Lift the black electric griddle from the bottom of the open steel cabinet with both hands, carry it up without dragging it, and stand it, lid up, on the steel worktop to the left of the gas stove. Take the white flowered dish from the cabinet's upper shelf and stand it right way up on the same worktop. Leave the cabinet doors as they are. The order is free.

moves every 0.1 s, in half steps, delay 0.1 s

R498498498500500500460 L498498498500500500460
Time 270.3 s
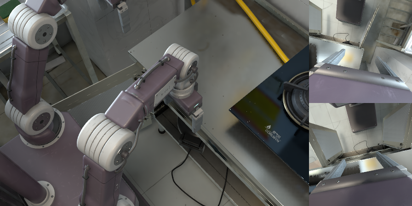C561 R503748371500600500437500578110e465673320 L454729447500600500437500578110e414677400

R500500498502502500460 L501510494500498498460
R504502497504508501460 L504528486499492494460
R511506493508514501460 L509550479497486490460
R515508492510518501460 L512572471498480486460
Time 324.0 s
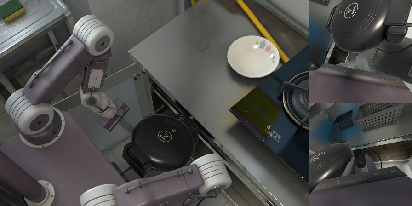C561 R509836359540562568576519438034e519745325 L454834399541591491434522429000e442712419

hold
L517492490
hold
hold
R464502511 L506504489
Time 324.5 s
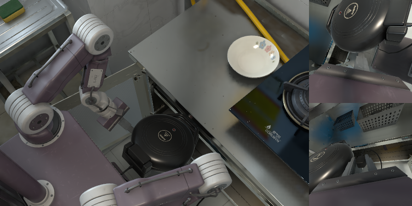C561 R509836359540562568576519438034e519744325 L455834399541591491434522429000e442712419

R453512506507494505500 L494516487497508492500
R443522503 L486524486
R441526502505496507500 L482528483497508492500
R439528502505496507500 L478532483497510492500
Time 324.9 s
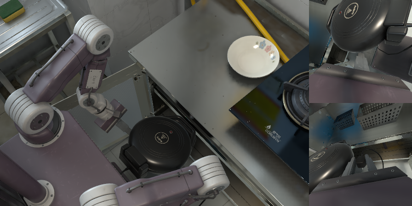C561 R504841357541561568576518438034e517755327 L450839399541591490433522429000e440720425

R437528504505496507500 L478532483
R439528502505496507500 L478530483497508492500
R441524502505496507500 L482526482497508492500
R453516506 L490518483
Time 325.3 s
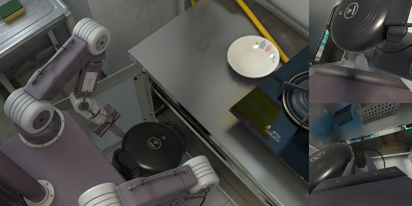C561 R496847355543561566575518436034e511765331 L444846398541590489431523431000e435730431

R462508511 L498508484497506494500
L506500485
L510496485
hold
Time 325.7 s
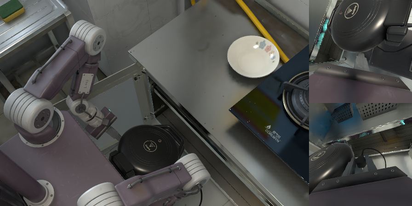C561 R492850354543562566574517435034e507771335 L441849397541590488431523432000e431735435

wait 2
R480490513e501496496 L512490485e498500502
R480482513e501490496 L512484485e498494502
R480474513e501482496 L510476485e500486500
R480468515e500476498 L510470483e500480500
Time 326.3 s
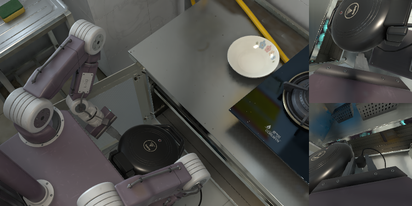C561 R492849354543562566574517435034e507769334 L441848397541590488431523432000e431734435

R480462515e500470498 L512462483e500472500
R480456513e503464496 L512456485e500466500
R480448513e503458496 L512450485e500458500
R480446515e502456498 L512446485e500456500
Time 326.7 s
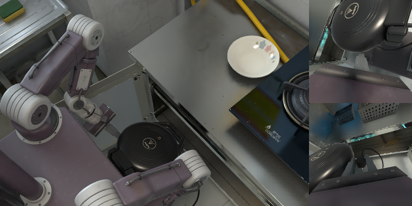C561 R492842353543562566574517435034e507761335 L440840397541590488431523432000e431724435

R482450516e502458498 L512450485e500460500
R480456515e501462496 L512456483e500466500
R480454513e501460496 L512456483e500466500
R480452513e501460496 L510454483e500464500
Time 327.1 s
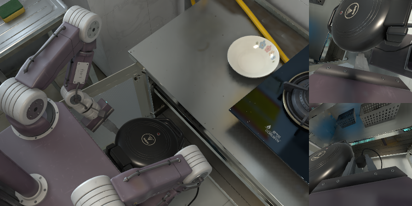C561 R492832354543562566574517435034e507752335 L441831397541590488431523432000e431715435

R480452515e502460498 L510454483e500462500
R480458515e500464498 L512458485e500468500
R480456513e501464496 L512456485e500466500
R480454513e501462496 L512456483e500466500
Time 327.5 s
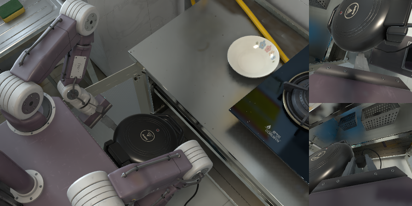C561 R492825354543562566574517435034e507746335 L441824397541590488431523432000e431709435

R480454513e501460496 L512456483e500466500
R480452515e500458498 L510454483e500464500
R480452515e500458498 L510452483e500462500
R480454515e501460496 L512454485e500464500
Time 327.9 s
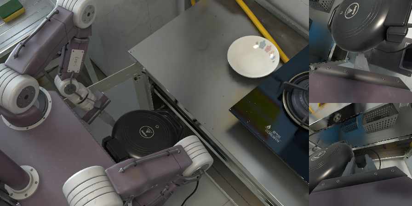C561 R492815354543562566574517435034e507735335 L440814397541590488431523432000e431698435

R480450513e501460496 L512452485e500460500
R480454513e501460496 L512456483e500464500
R480452513e501458496 L512454483e500464500
R480448513e502456498 L510450483e500460500
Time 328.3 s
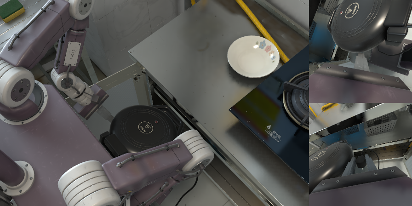C561 R492808354543562566574517435034e507728335 L441807398541590488431523432000e431692435

R480452515e502460498 L510452483e500462500
R482456516e500464498 L512456483e500466500
R482458516e501466496 L512460483e500470500
R480460515e501468496 L512462485e500472500
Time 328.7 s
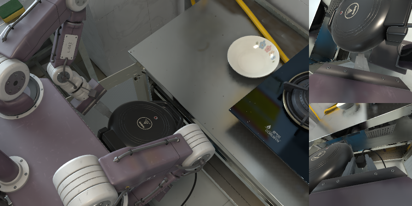C561 R492798354543562565574517435034e507718335 L441797397542590488431523432000e431681435

R480460513e501468496 L510460483e500470500
R480460513e501466496 L510460483e500470500
R480454513e501462496 L510456483e500466500
R480454513e501462496 L512456483e500464500
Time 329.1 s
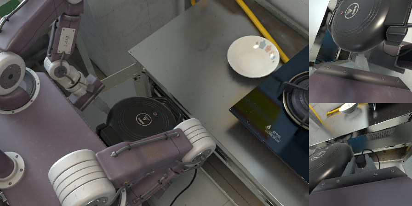C561 R492792354543562565574517435034e507712335 L441790397542590488431523432000e431676435

R480456513e501464496 L512456483e500466500
R480454515e500464498 L510456483e500466500
R480454515e500464498 L510458483e500466500
R480458515e501466496 L512460485e500468500
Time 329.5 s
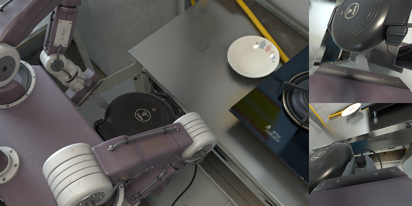C561 R492783354543562565574517435034e507704335 L441782397541590488431523432000e431668435

R480458513e501466496 L512460483e500468500
R480460513e501466496 L510460483e500470500
R480458513e501464496 L510458483e500468500
R480456515e501464496 L510458483e500466500
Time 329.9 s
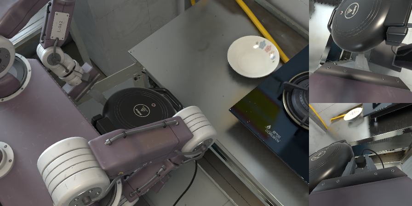C561 R492775354543562565574517435034e507695335 L441774397541590488431523432000e431658435

R480456513e500464498 L510458483e500468500
R480456513e500464498 L510458483e500466500
R480456513e501464496 L512458483e500466500
R480458513e501466496 L512460483e500468500
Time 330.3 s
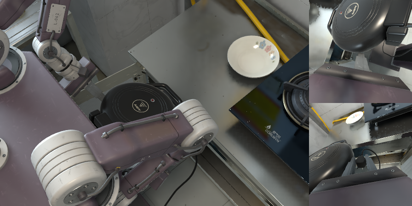C561 R492768354543562565574517435034e507689335 L441767397541590488431523432000e431652435

R480464513e499470496 L510464483e500474500
R480472515e497474496 L510472483e500480500
R480478515e497482496 L512480485e500488500
L512486485
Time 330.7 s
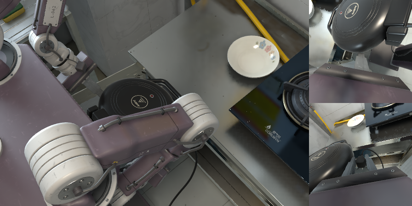C561 R492762354543562565574517435034e507682335 L441761397541590488431523432000e431646435

L510492483
hold
hold
L510492483
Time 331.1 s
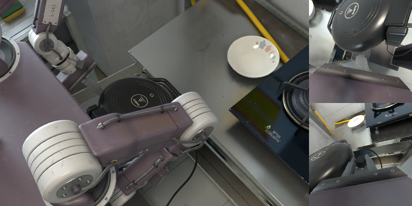C561 R492761354543562566574517435034e507681334 L441760398541590488431523432000e431645435

hold
hold
hold
hold
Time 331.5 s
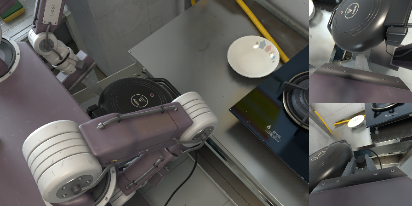C561 R492761354543562566574517435034e507681334 L441760398541590488431523432000e431645435

hold
hold
hold
hold
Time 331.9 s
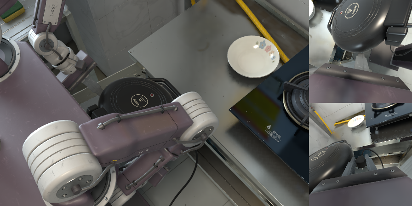C561 R492761354543562566574517435034e507681334 L441760398541590488431523432000e431645435

hold
hold
hold
R492490531510492503500 L521490497497504492500
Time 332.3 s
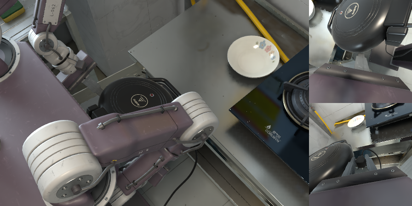C561 R492761354543562566574517435034e507681334 L441760398541590488431523432000e431645435

R506488549512490502500 L531488510499502490500
R516484565514488500500 L537488523502500488500
R521484571516486500500 L542488530504500486500
R523482574516486498500 L544486532506498487500
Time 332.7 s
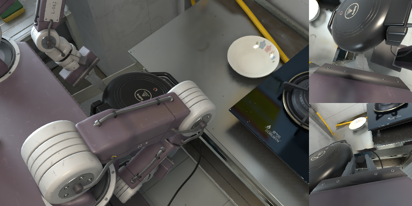C561 R498760361542559568576517438034e506674341 L445759404544589492433527430000e431642434

R523482574516486498500 L546484530506498487500
R523482572514484498500 L546484530504498486500
R523480574514484498500 L546486532504500486500
R521480573514484498500 L548486535506500487500
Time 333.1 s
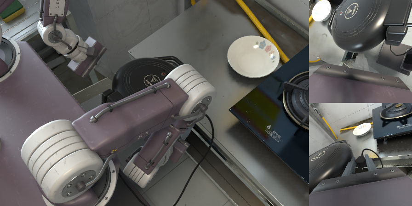C561 R506759373541554573580517442034e505669344 L451757412548588499438533429000e432639434

R521480573514486498500 L548488535506500487500
R519482573514486498500 L550488537504500486500
R518484575514486498500 L551490541504502488500
R516486575512488500500 L551492545504504488500
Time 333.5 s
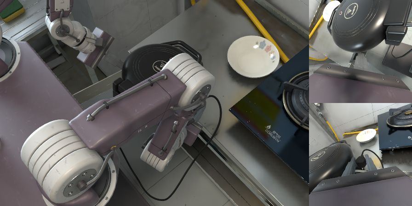C561 R515757386540549577583517446034e504664347 L458757422551586505443538428000e432637433

R516486575512488500500 L552494547504504486500
R514486577512488498500 L552492549504504486500
R512486574510490497500 L550492547504504488500
R511486572510490499500 L551492545506506489500
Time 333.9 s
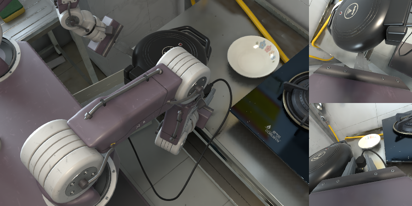C561 R524756401541544580585515449034e501663352 L466757437555583508446543428000e431636434

R509486570510488499500 L549492543506506487500
R507488566510488497500 L547492541506504487500
R506488563510488497500 L548492537
R506486561 L546490534504506488500
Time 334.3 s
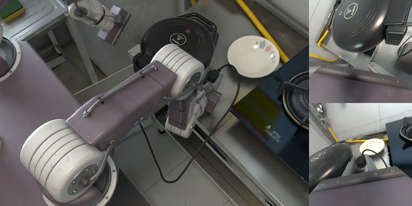C561 R530756412541541581585514450034e499664353 L472758447557582511447546429000e430638435

R504486559508490499500 L544490530504506488500
R501486555510490497500 L543490528506504489500
R497486550 L541490526506504489500
R494486542508488499500 L536490517504506488500
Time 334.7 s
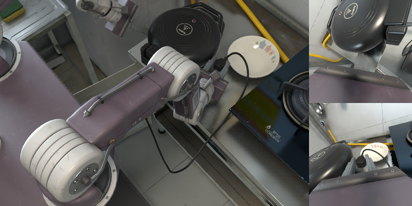C561 R536756422542538582586513450034e497668354 L478758456558580513449549429000e430641435

R489486535 L531488508
L527488497
R480486515
hold
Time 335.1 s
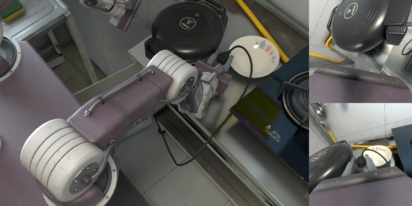C561 R539756427541537583587513452034e496670354 L481759461560579514450550430000e430643436

hold
hold
hold
R476494513 L518494486
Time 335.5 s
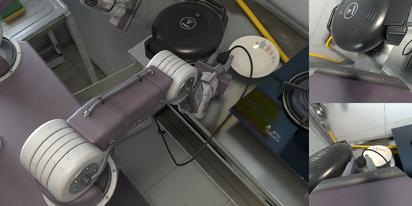C561 R539756427541537583587513452034e496670353 L481758461560579514450551430000e430643436

R476508511e498524500 L518506484e504526499
R478524511e498540500 L520524485e504542497
R478536511e496554497 L520536485e506554497
R478534513e494552497 L520536487e504554499
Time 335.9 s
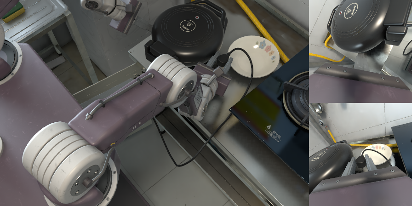C561 R538760427541537583587513452034e496674353 L480763461560579514450551430000e430647436

R478526513e496544499 L520526487e504544499
R476524513e498542500 L518524486e504542497
R476524511e498540500 L518522484e504542497
R476524511e498540500 L520522485e504542497
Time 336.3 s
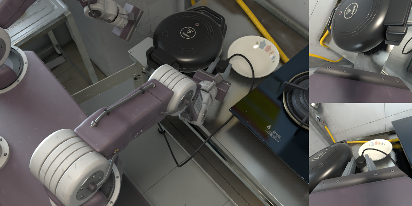C561 R539769427541537583587513452034e496684353 L481772462560579514450551430000e430656436

R478522511e500538500 L520522485e504540497
R478518513e500532502 L520518487501506492500e504536497
R478506513e501520504 L520506487e504524497
hold
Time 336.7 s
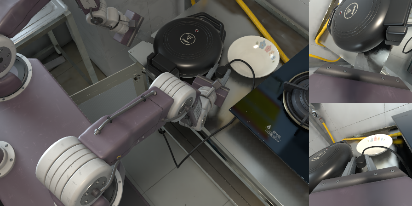C561 R538776427541537583587513452034e496691353 L480779461560579514450551430000e430664436

hold
hold
hold
hold
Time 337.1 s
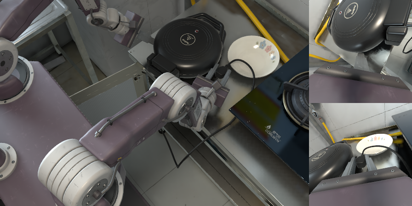C561 R539777427541536583587513452034e496691354 L480780461560579514450551430000e430664436

hold
R478498511 L520496485
R478506511 L520504485
R478510511 L520508485
R478514511 L520506487
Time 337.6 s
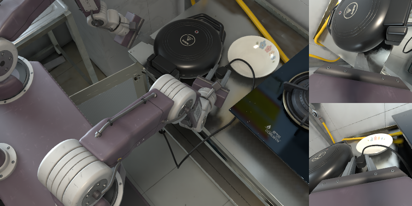C561 R539778427541535584587512452034e496694353 L480782461560579515450551430000e430667436

R478516513 L520506487
R478510513 L520502487
R478504511 L520500487
hold
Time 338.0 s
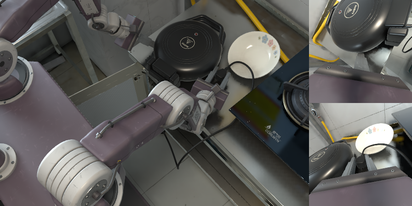C561 R539781427541535584587513452034e495698352 L480784461560578515450552430000e430669436

hold
R487500506 L509498493
R494500501 L498498498
R499494496 L490494501
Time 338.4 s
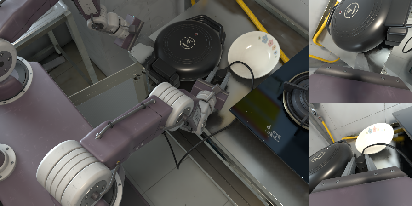C561 R539781427540535585587513453034e495698351 L481784461561578514450552431000e429670436

R503486492 L481488504
R505478493 L477482503
R503476494 L480480499
R503474496 L484482496
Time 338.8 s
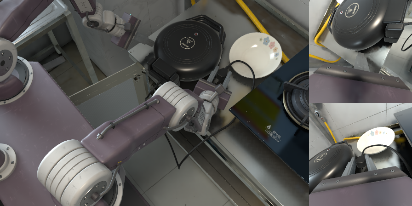C561 R539778426538535586588514455034e498694351 L477782462563577513450553431000e426667438

R501474496 L484482496
R500470498502498498500 L484480496
R498464498503494496500 L484478498
R492448501505488493500 L478472495
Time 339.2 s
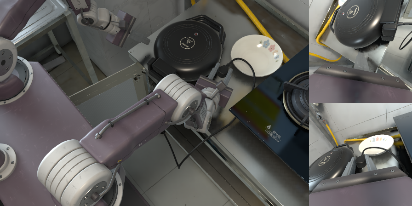C561 R540773426537535586589514456034e499689352 L474779462563577513450553431000e424664439

R483438510507482491500 L475464493
R466446526507482491500 L475464493
R454462540505484493500 L477468493
R450472544505484493500 L478472495
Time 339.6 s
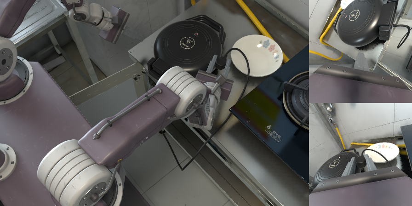C561 R536762429530530591593510466034e501682352 L469772461563577513450553431000e421657439

R454476540505484493500 L480472495
R461480533505486495500 L483474494
R462486529505488495500 L485476494
R455490534505488495500 L483474494
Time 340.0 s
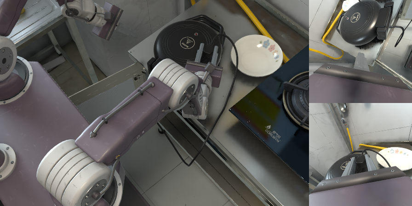C561 R526758438521526594597507477034e497680356 L465766460563577513450553431000e417651439

R446492543503486492500 L479472493
R441492547503484492500 L479472493
R446494543503486494500 L481472493
R460498531503490496500 L485478494
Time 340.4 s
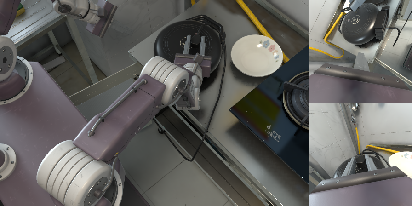C561 R514756448512522597599502488034e490683361 L460760459563577513450553431000e413645438

R476504517503492496500 L491486495
R489510507 L496492497
R496514499
hold
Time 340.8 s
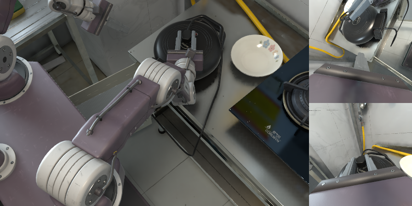C561 R509758452507521598600500492034e488687361 L459758459563577513450553431000e412643438

hold
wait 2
R500498498
L501498496
L501498494
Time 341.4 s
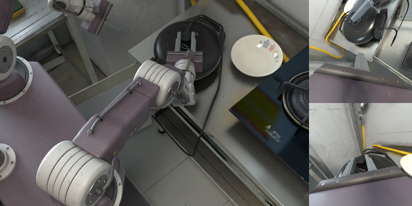C561 R509759452507521597600500492034e488688361 L459758459563577513450553431000e412643438

hold
hold
hold
R501500496
R501504496
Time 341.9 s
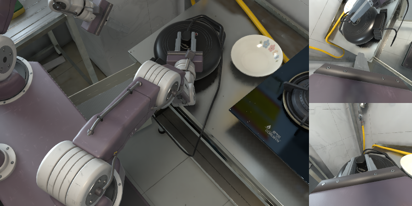C561 R509759452508521597600500492034e488688361 L459758459563577513450553431000e412643438

R500508498
R498508498
R498508498
R500508498
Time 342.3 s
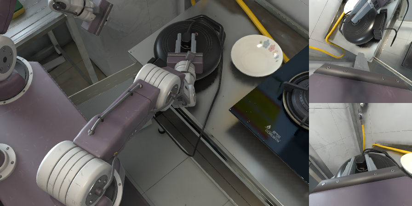C561 R509761452507521598600500492034e488690360 L459758459563577513450553431000e412643438

R501510496
R501510496
R498508498
R498510498
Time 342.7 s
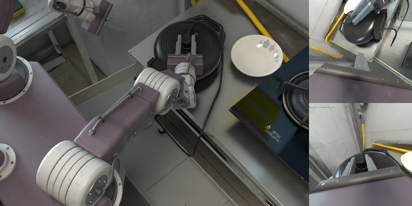C561 R509763452507520598600500492034e488694359 L459758459563577513450553431000e412643438

R498498498
hold
R500498498
hold
